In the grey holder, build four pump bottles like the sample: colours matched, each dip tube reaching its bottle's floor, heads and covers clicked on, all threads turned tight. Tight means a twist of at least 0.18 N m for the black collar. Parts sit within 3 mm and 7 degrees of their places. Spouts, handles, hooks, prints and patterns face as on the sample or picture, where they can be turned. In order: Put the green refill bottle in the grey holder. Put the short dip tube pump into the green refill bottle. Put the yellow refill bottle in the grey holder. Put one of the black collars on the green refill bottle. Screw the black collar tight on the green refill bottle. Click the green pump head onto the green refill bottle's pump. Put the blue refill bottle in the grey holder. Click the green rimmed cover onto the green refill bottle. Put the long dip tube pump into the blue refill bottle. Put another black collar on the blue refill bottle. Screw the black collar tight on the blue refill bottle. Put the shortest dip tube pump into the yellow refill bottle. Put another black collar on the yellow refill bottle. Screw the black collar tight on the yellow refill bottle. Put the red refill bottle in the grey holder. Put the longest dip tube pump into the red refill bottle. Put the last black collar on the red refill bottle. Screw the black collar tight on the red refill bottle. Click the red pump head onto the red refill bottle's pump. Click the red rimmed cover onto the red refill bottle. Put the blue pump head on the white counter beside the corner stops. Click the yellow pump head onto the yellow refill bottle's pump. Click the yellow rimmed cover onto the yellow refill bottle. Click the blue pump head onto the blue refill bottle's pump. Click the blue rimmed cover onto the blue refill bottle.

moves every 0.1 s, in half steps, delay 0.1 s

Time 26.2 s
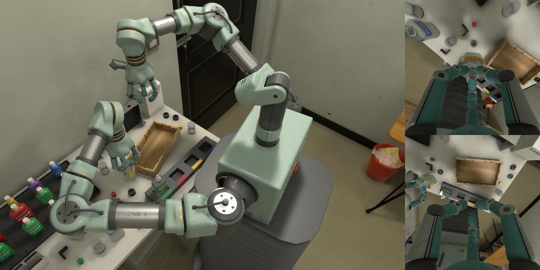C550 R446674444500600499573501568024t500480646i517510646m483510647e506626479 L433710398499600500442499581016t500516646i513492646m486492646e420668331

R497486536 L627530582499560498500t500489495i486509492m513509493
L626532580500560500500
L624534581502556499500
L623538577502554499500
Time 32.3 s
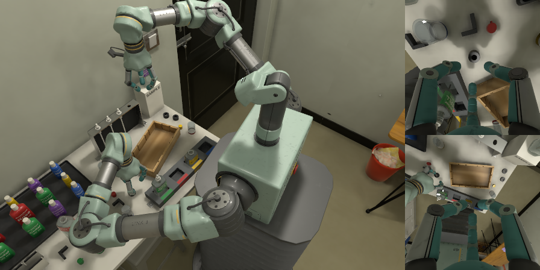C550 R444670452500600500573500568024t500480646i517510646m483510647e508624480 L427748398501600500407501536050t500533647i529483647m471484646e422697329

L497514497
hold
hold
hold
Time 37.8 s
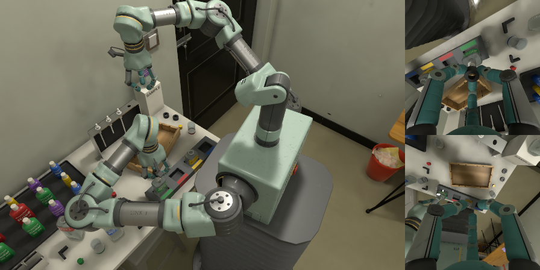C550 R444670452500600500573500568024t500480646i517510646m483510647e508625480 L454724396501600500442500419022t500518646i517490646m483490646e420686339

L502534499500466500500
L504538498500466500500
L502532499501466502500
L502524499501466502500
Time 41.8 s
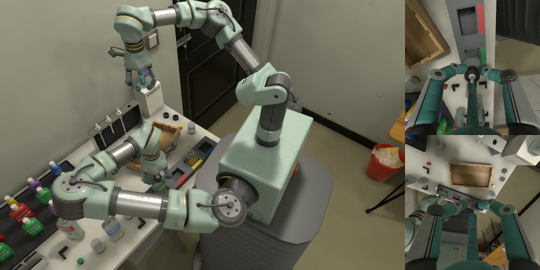C550 R444670452500600500573500568024t500480646i517510646m483510647e508625479 L454733396500600502592501461022t500518646i518491646m484490646e422655336

L500504500500624500500
L500504500500588500500i485509493m514508492
hold
hold
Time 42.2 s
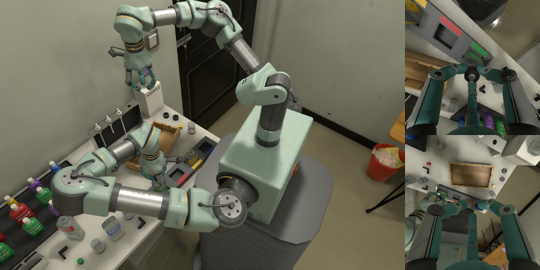C550 R444670452500600500573500568024t500480646i517510646m483510647e508625479 L454733396501600501543501410022t500518646i518491646m484490646e423651337

hold
hold
L499502498500496500500t500494498i492505497m507504497
L499502498500490500500t500499500i499500500m501500500
L502502499498474501500t500502500i501499500m499499500
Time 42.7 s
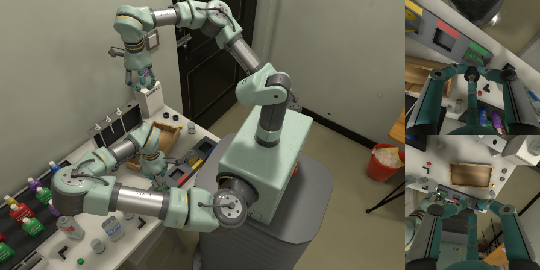C550 R444670452500600500573500568024t500480646i517510646m483510647e508625479 L454733396501600501538501408022t500518646i518491646m484490646e423651337

L502502499499456503500t500503500i502499500m498499500
L503500501498426501500t500504500i502498500m497499500
L504496500500398500500m497499500
L504496500500380500500
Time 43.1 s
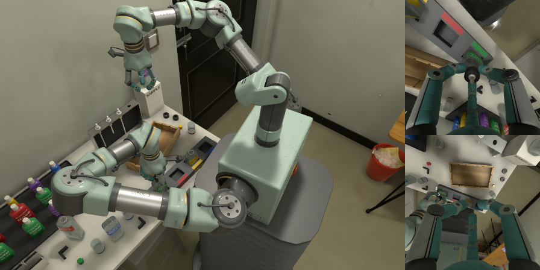C550 R444670452500600500573500568024t500480646i517510646m483510647e508625479 L454734396500600500559500419028t500522647i521490646m482489646e423652338

L504496500500372500500t500501500
L504498498500370500500t500501500m498499500
L502496499500370500500t500501500i500499500m498499501
L502498499500372500500t500501500
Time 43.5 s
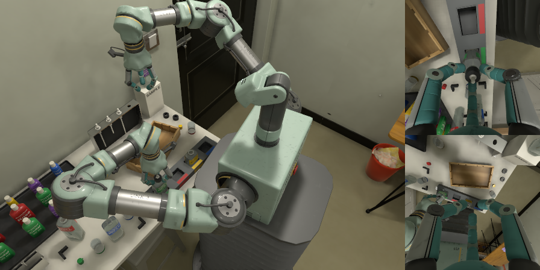C550 R444670452500600500573500568024t500480646i517510646m483510647e508625480 L454733397500600500598500481032t500524647i521489646m480488646e422657337

L503498501500372500500
L504498500500370500500
L504498500500370500500
L502498499500370500500
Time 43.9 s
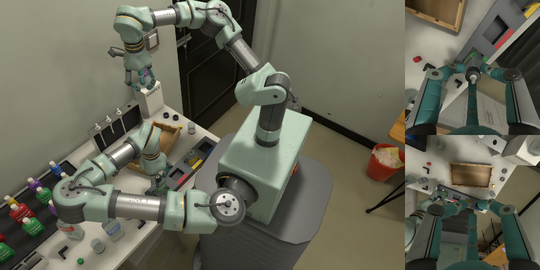C550 R444670452500600500573500568024t500480646i517510646m483510647e508625480 L454733397500600500583500556034t500525647i521488646m478487647e421662336

L502498499500372500500
L502498499500372500500
L502498499500372500500
L504498498500370500500
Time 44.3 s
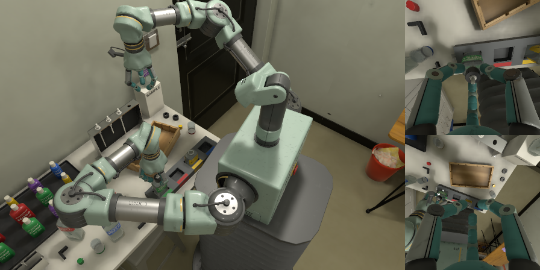C550 R444670452500600500573500568024t500480646i517510646m483510647e508625480 L454733397500600501519500598034t500525647i521488646m478487647e420668336

L503498501500370500500
L504498500500372500500
L503498501500372500500
L502498499500372500500
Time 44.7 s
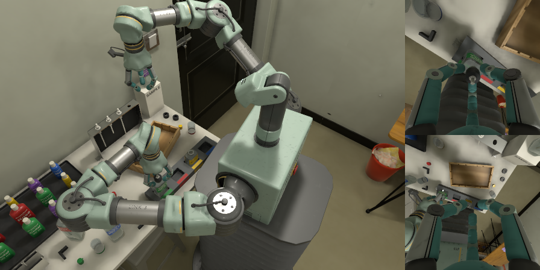C550 R444670452500600500573500568024t500480646i517510646m483510647e508625480 L454733396500600500444500583034t500525647i521488646m478487647e420674336

L502498499500370500500
L504498500500370500500
L504498500500370500500
L504498500500372500500
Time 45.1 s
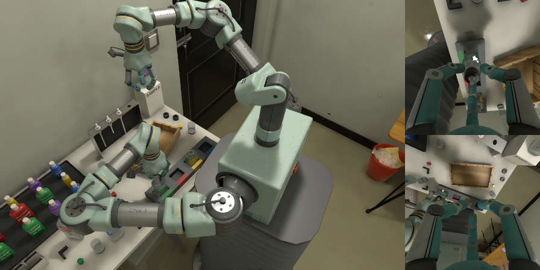C550 R444670452500600500573500568024t500480646i517510646m483510647e508625480 L454733396500600500402500519034t500525647i521488646m478487647e420680336

L502498499500372500500
L502498499500372500500
L502498499500372500500
L503498501500372500500
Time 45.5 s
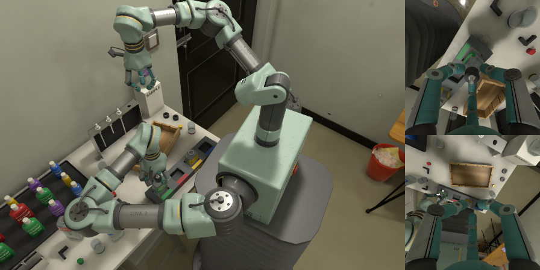C550 R444670452500600500573500568024t500480646i517510646m483510647e508625480 L454733396500600500417500444034t500525647i521488646m478487647e420687337

L503498501500378500500
L504498500500414500500
L504498498500456500500
hold
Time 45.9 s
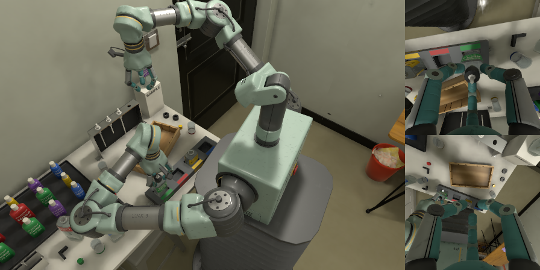C550 R444670452500600500573500568024t500480646i517510646m483510647e508625480 L454734397500600500469500405034t500525647i521488646m478487647e421694338

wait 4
L502498499
hold
hold
L502498499500504500500t500495500i496502500m504503500
L502498499500510500500
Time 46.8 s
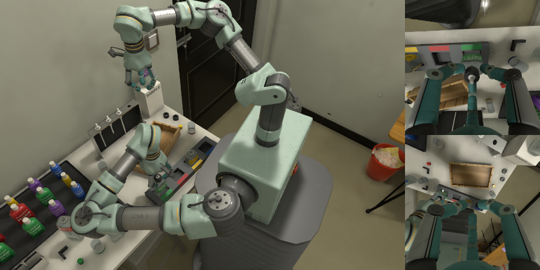C550 R444670452500600500573500568024t500480646i517510646m483510647e508625480 L454734396500600500479500402034t500525647i521488646m478487647e421694338

L502498499500516500500t500495500i496502500m505503500
L504498498500526500500t500495500i496503500m505503500
L504498498500560500500t500499500i500501500m501501500
L502498499500596500500t500495498i493504497m507504497
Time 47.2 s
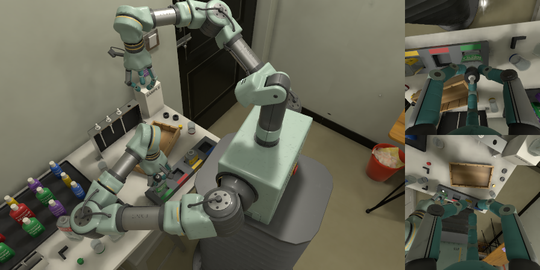C550 R444670452500600500573500568024t500480646i517510646m483510647e508625480 L454734396500600500471500404025t500520647i518489647m482490647e421693338

L503498501500622500500t500490495i487508493m513507493
L503498501500630500500t500489495i485509492m515508492
L503498501500632500500t500491496i489508494m512506494
L502496499501632502500t500492496
